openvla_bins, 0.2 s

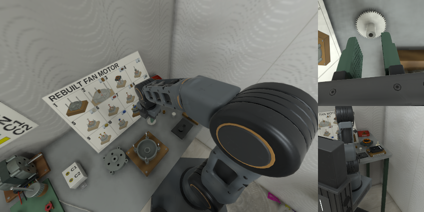R -45 54 585, 0 61 79, 84 43 -33, 30. Base. Camera 551, 0 -62 -79

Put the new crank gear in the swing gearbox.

130 131 137 127 127 128 81 128 128 128
